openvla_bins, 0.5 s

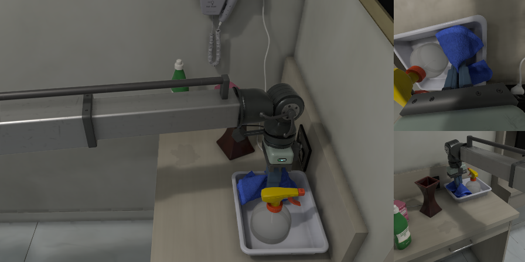R 179 124 893, 0 83 55, -3 -55 83, 7. Camera 1444, 1 -75 -66

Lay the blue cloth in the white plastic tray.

129 149 147 128 128 128 115
